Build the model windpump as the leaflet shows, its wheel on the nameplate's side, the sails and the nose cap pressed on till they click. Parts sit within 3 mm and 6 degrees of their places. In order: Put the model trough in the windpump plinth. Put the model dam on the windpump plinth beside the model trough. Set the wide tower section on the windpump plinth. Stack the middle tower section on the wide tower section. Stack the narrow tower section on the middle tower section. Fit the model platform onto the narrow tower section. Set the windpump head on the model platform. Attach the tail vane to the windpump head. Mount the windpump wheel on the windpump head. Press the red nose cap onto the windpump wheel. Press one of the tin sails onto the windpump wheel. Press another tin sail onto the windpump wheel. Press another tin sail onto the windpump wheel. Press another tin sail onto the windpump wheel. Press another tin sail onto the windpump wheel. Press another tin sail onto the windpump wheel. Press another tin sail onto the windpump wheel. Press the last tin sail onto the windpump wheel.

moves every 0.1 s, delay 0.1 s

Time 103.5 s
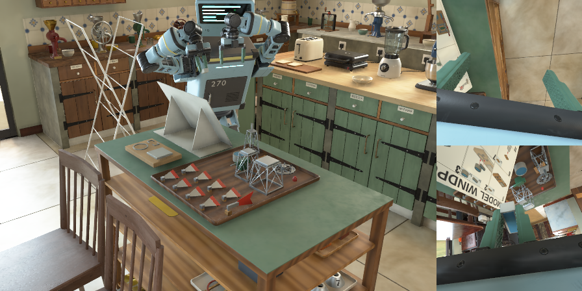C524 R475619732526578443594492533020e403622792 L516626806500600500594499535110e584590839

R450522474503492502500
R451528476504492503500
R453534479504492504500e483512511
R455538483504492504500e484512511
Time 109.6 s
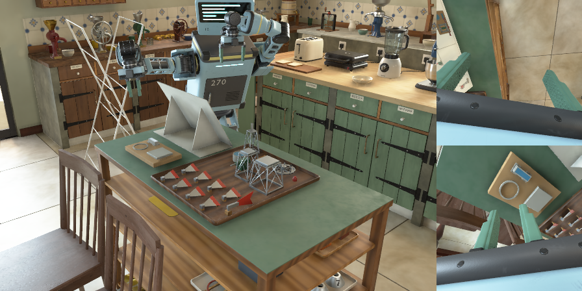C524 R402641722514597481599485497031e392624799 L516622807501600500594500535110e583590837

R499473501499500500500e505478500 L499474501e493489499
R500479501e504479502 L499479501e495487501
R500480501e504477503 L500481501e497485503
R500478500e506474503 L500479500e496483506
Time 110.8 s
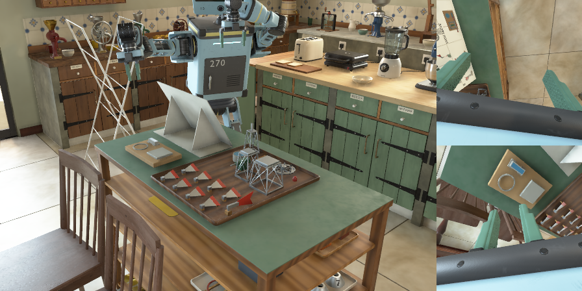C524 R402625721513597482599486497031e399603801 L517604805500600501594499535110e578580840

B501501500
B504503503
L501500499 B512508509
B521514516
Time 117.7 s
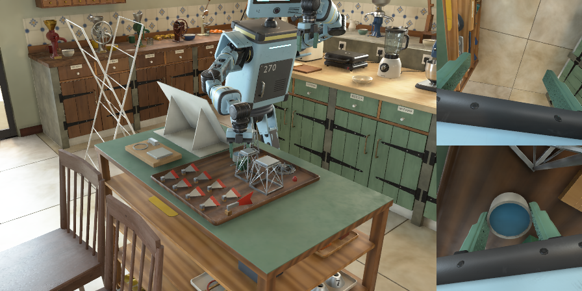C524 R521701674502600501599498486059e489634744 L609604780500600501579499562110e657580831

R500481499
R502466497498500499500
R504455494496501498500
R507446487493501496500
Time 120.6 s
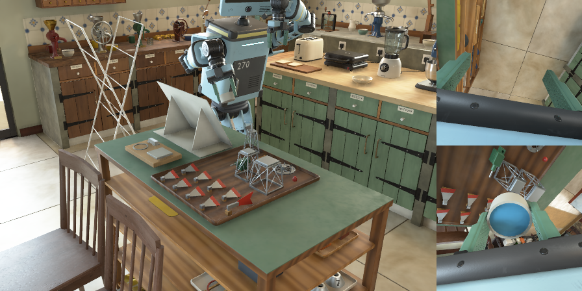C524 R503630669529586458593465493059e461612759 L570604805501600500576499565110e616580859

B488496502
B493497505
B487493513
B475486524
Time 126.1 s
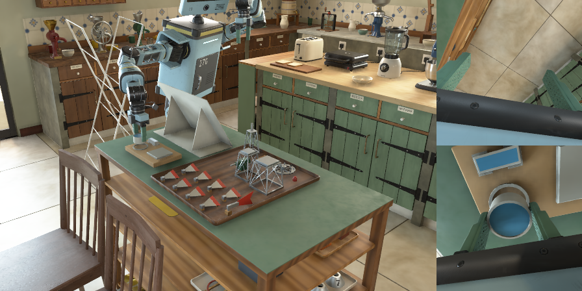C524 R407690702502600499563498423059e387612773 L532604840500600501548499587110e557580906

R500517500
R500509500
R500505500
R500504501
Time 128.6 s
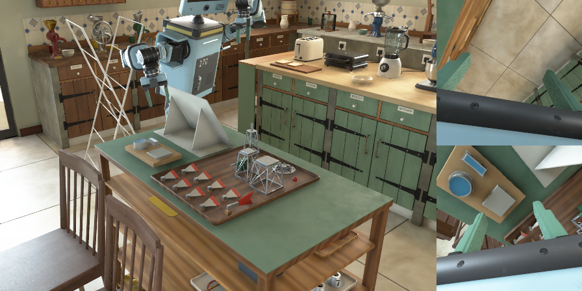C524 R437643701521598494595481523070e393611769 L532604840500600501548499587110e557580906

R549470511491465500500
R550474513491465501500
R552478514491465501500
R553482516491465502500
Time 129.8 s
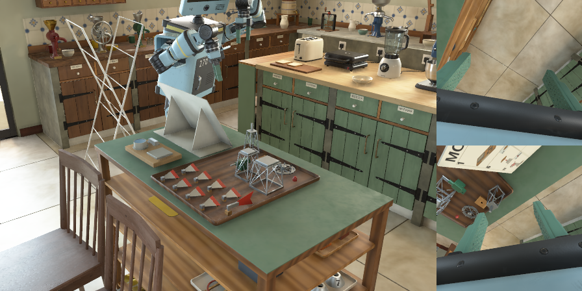C524 R504626723521597489474517595070e436612758 L532604840500600501548499587110e557580906

R550513521493466507500
R545515519493466507500
R540516517494467508500
R530514513495473507500
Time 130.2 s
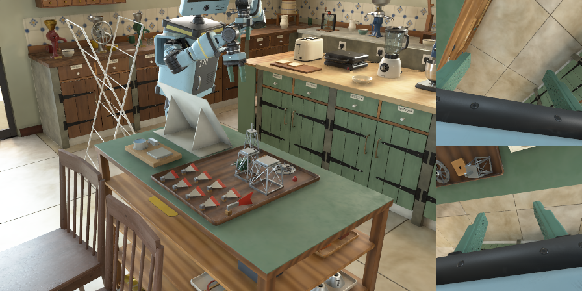C524 R525632731516598487430520568070e453613760 L533604840500600501548499587110e557580906

R520509508496480505500
R509504503498489502500
hold
R499501500
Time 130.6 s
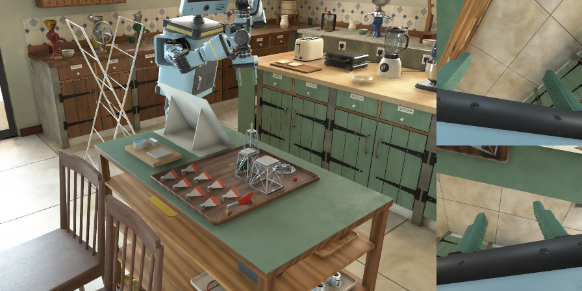C524 R532635735513598486414518548070e458613761 L533604840500600501548499587110e557580906

hold
B501501499
B506503494
B515507483
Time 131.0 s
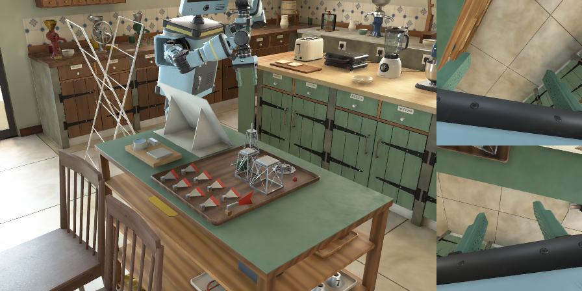C524 R532635734513598487414518548070e457613761 L532604840500600501549499587110e558580905

B526512470
B536517458
B545521449
B552523441
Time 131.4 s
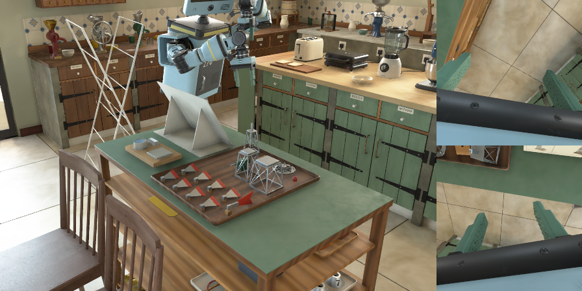C524 R529635727512598485419518556070e457613761 L540604832500600501557499582110e574580893

B556525435
B559526431
B560526430
B560525431
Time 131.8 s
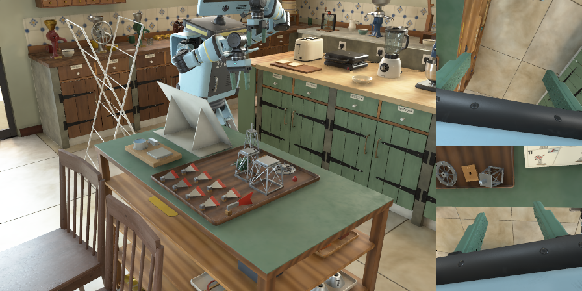C524 R521635714509598483432518571070e457613761 L552604815500600501572499569110e598580867

B557524434
B551523441
B544520449
B535516458
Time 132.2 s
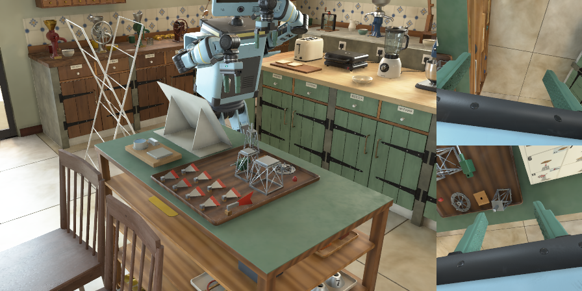C524 R511636702505598482446518582070e456613761 L561604795500600501584499555110e614580839

B525512470
B515507482
B507503493
B507501499
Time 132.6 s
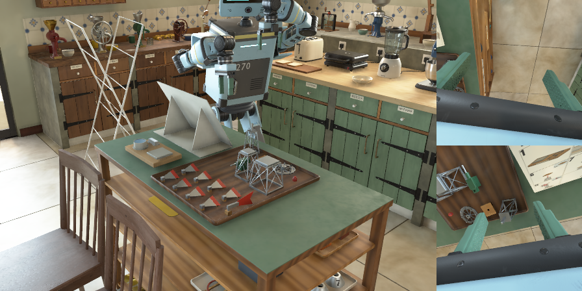C524 R505635698504598482453518587070e456613761 L563604787500600501588499548110e619580829

B515502501
B527504500
B538506500
B547507500
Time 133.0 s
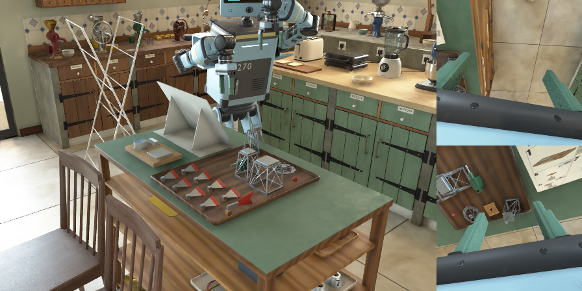C524 R509635693504598481453519586070e462613753 L566604782501600500588499548110e625580821

B554508500
B559508500
B563509500
B566509500
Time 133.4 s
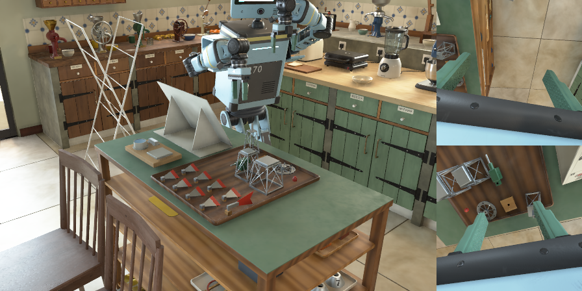C524 R524635673504598481453518586070e477613732 L581604762501600500588499548110e640580801

B568509499
B567509499
B565509500
B561509500
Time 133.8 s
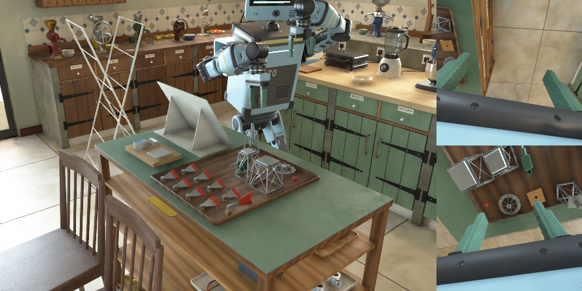C524 R541635649504598482453518587070e494613709 L598604738500600501588499548110e657580777

B555508500
B548507500
B540505500
B531504500
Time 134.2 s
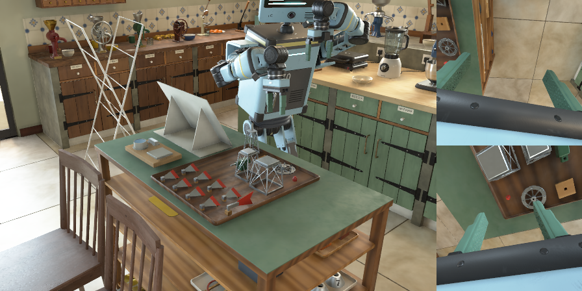C524 R555636630504598482453518587070e507613691 L613604719500600501588499548110e670580760

B521503500
B511502500
hold
hold
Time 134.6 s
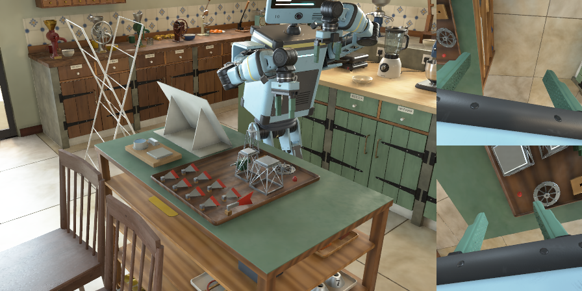C524 R560636623504598482453518587070e511613687 L617604712500600501588499548110e673580755

hold
hold
hold
hold
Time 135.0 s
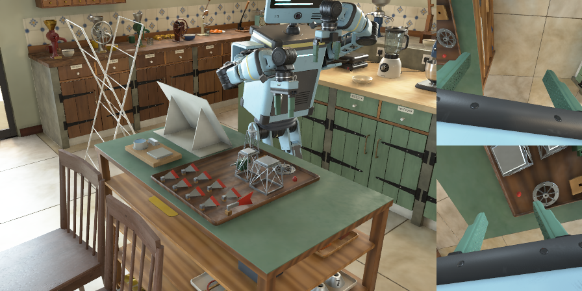C524 R559635624504598482453518587070e511613687 L616604713500600501588499548110e673580755

hold
hold
L500500500
R500500500500500500532
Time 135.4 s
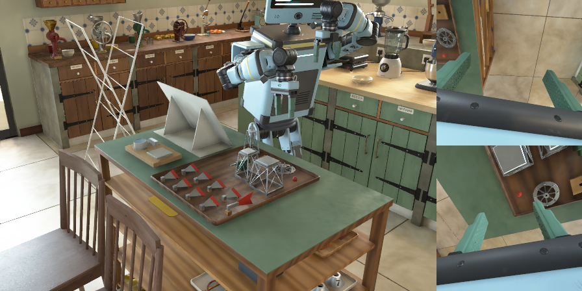C524 R559635624504598481453518586070e511613687 L617604713500600501588499548110e673580755

R496508497500498503500
R489519493501496507500
R483532488501495511500
R479541484501494512500
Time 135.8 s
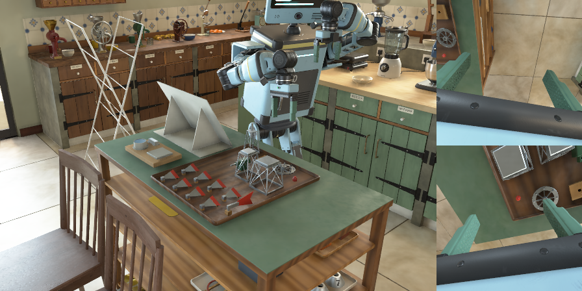C524 R556641622498598482449514585102e511615686 L617604713500600501588499548110e673580755

R478546483502493512500
R478546484502494512500
R482540487501495509500
R488532491500497506500
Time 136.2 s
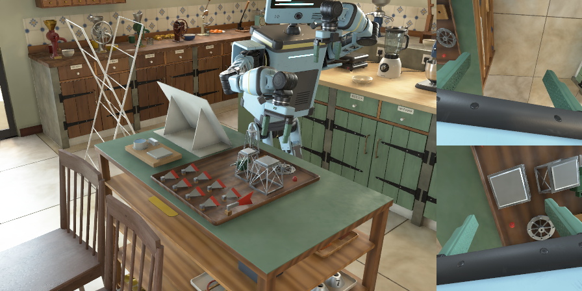C524 R547660615482597484440502580102e514620686 L617604713500600501588499548110e673580755

R493519495500498503500
R497508499
hold
R500500500
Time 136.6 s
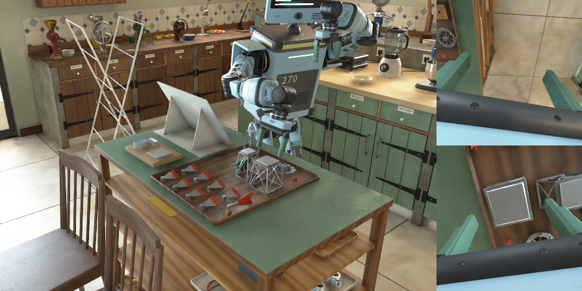C524 R545667613479596484438500578102e514622686 L617604713500600501588499548110e673580755

hold
R500507499
R499517498500499499500
R498522497
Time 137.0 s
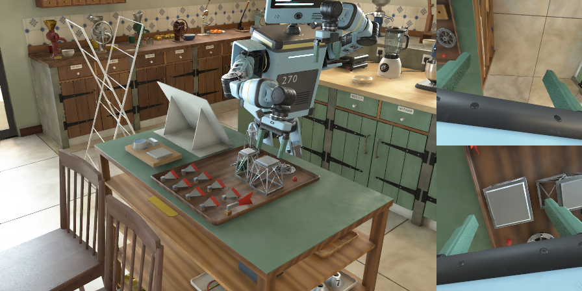C524 R545671613480597484437500578102e514623686 L617604713500600501588499548110e673580755

R497521497500499499500
R497518497
R496517497
R498512498
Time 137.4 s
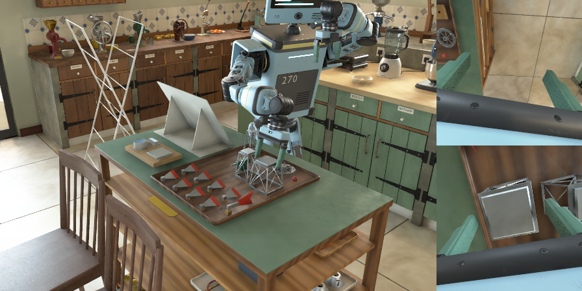C524 R543679612481597484437500578102e514627686 L617604713500600501588499548110e673580755

R499506499
hold
R500500500500500500460
R500500500500500500460
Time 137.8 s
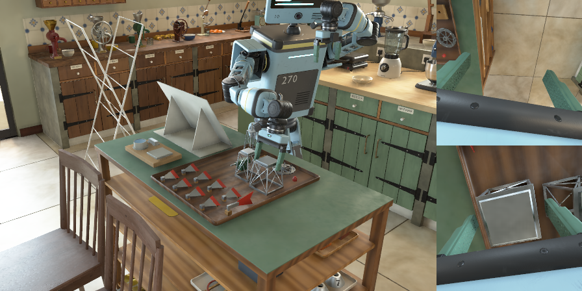C524 R543680611481597484437501578095e515627686 L617604713500600501588499548110e673580755

R500500500500500500460
R500500500500500500460
R500500500500500500490
R500500500500500500490
R500500500500500500490
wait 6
R500500501
hold
hold
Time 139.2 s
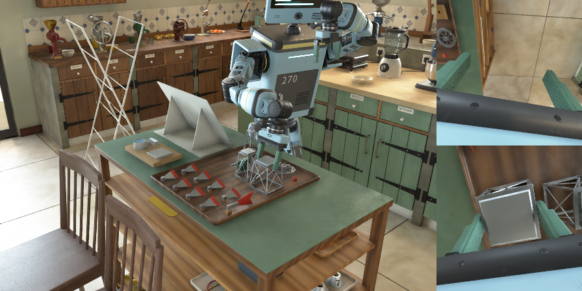C524 R543680611481597483437501578075e514627687 L617604713500600501588499548110e673580755

R499498500
R499491500
R499480499499501499500
R497466494495506495500
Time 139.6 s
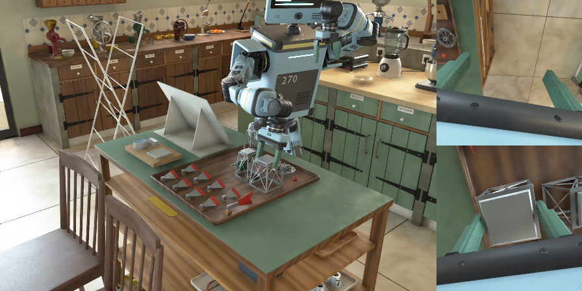C524 R543677611481597483437501578075e513626686 L617604713500600501588499548110e673580755

R491455488491513491500
R480451481488520487500
R468454475487525486500
R456461476488529488500
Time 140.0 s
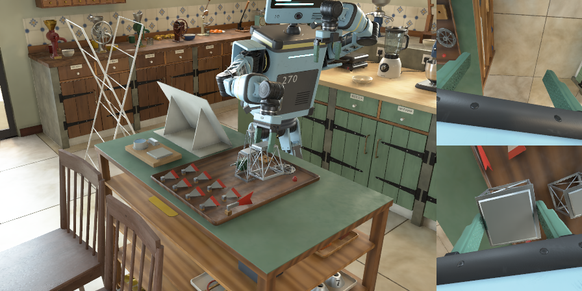C524 R534657604491596472463523590075e508619688 L617604713500600501588499548110e673580755

R451468480490530491500 L500500500
R456478487493526496500
R466487493496519499500
R482495497498510500500
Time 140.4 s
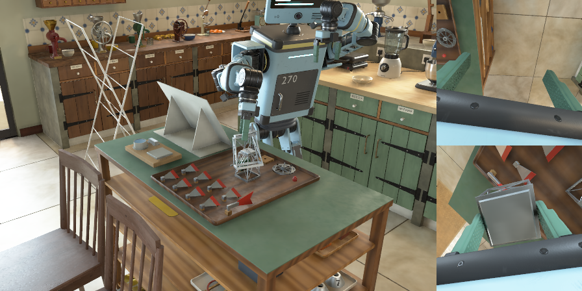C524 R517648598488593466498534594075e505615689 L617604713500600501588499548110e673580755

R494498499
hold
hold
B500500499
B501500492
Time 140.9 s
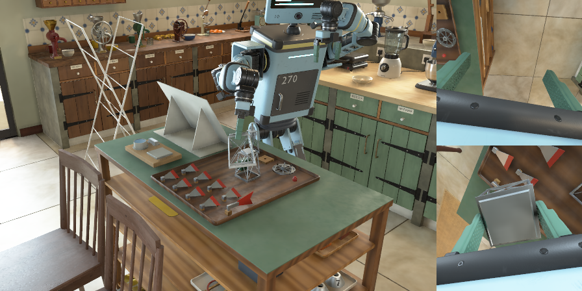C524 R514647597486593466503535594075e505615689 L617604713500600501588499548110e673580755

B502500479
B503500464
B505500451
B506500440
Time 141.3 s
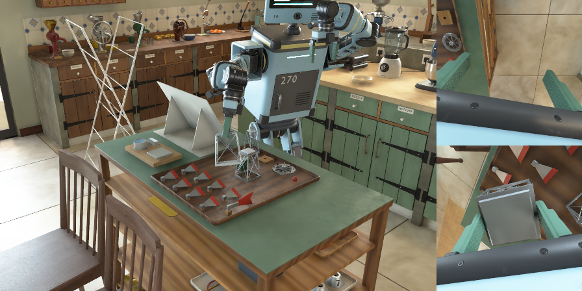C524 R496647604483593467512535593075e495615696 L609604710500600501592499539110e669580746

B507500432
B507500428
B507501427
B506501430
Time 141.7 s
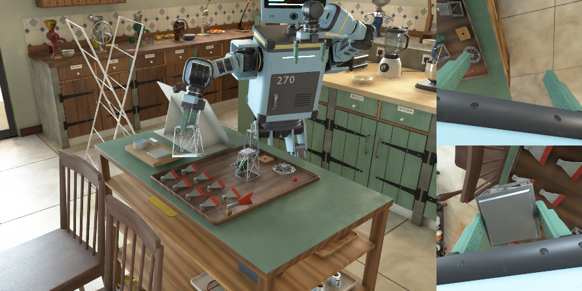C524 R458647625477593471531535588075e476615716 L590604704501600501598499519110e657580728

B506500435
B506500444
B505500455
B503500469
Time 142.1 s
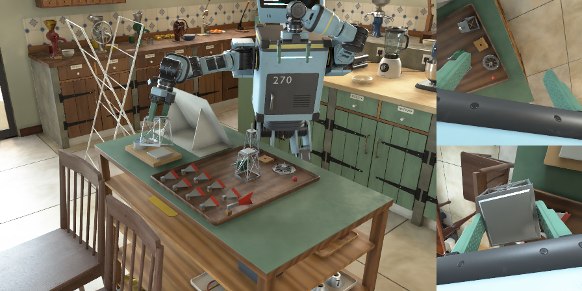C524 R431647648472593476546535582075e465615734 L575604704501600500600499502110e645580715

B501500484
hold
hold
hold
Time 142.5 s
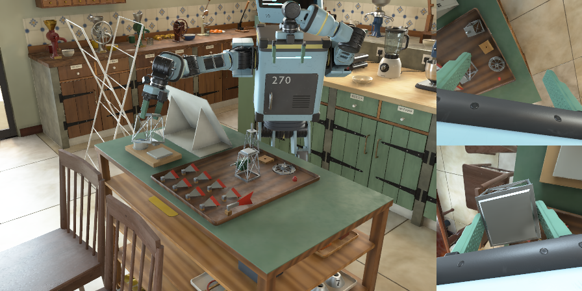C524 R427647653471593477548535580075e463615737 L573604704501600500600499499110e643580713

R500500500500501500500
hold
hold
hold
R500498501501499501500
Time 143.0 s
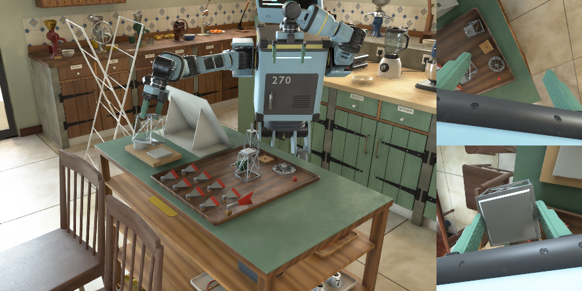C524 R427647653471593477549535580075e463615737 L573604704501600500600499499110e643580713

R500494505507496504500
R501489511514493507500
R502482520520488509500
R502478528524484510500
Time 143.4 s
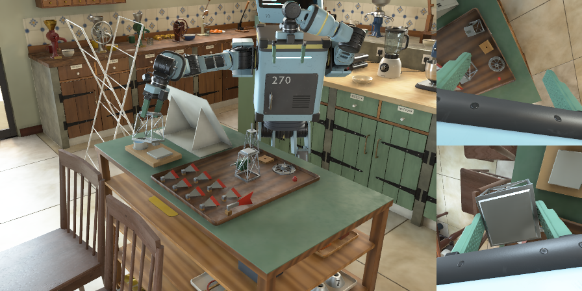C524 R427645656466593488540526588075e465611735 L573604704501600500600499499110e643580713

R503480533525480507500
R502487535524478504500
R501499534520475499500
R502512531516472495500
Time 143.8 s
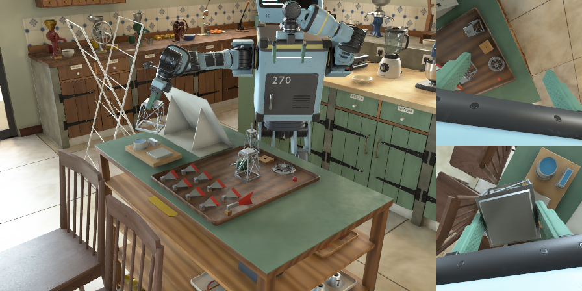C524 R428638670458590508509496600075e461609740 L573604704501600500600499499110e643580713

R501527525510470492500
R501539519504469490500
R501548511499469488500
R501551506495471488500
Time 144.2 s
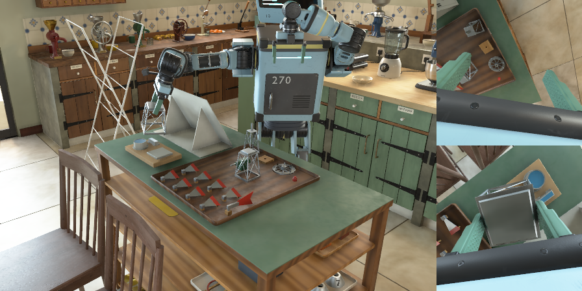C524 R429651679466594500464486592075e452616756 L573604704501600500600499499110e643580713

R501544502493477491500
R501532500494485494500
R502516499497492496500
hold
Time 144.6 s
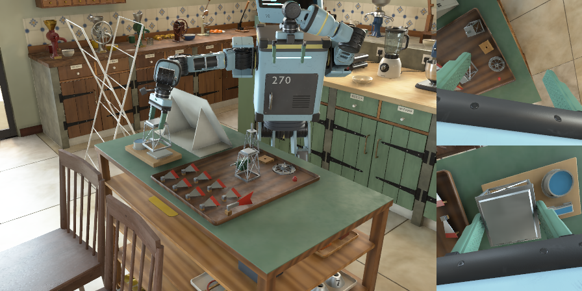C524 R429666680478596485439498579075e448619764 L573604704501600500600499499110e643580713

R500499500499500500500
hold
hold
R502504503
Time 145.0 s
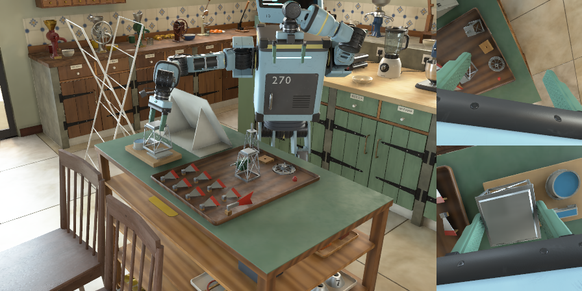C524 R429667679479596483437500577075e448619765 L573604704501600500600499499110e643580713

R504509505500500499500
R504511504
R502510502
R501508501
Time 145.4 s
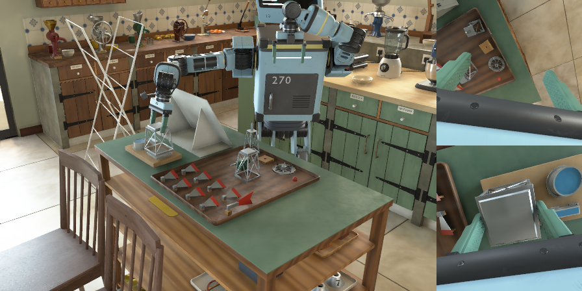C524 R430671681480597483437501577075e448620767 L573604704501600500600499499110e643580713

R500506501
R500504501
R500503500
R500504500
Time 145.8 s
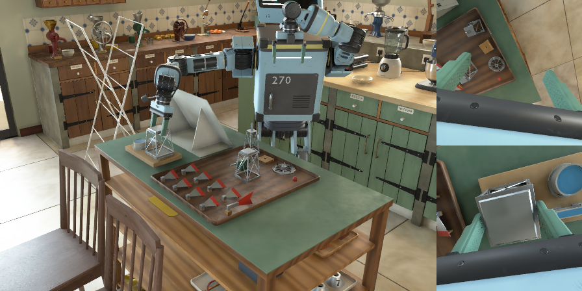C524 R430674681480597483437501577075e448620767 L573604704501600500600499499110e643580713

R500505500
hold
hold
hold
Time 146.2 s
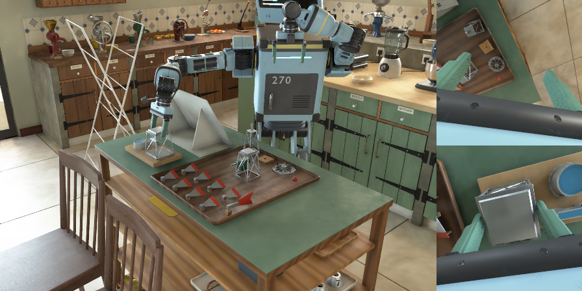C524 R430675681480596483437501577075e448620767 L573604704501600500600499499110e643580713

R500501500500500500516
hold
hold
hold
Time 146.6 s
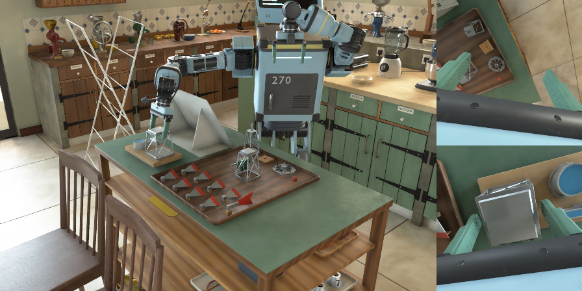C524 R430676681480596483437501577091e448620767 L573604704501600500600499499110e643580713

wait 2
R503489502
R506477503
R513466498502499499500
R522461490504499498490
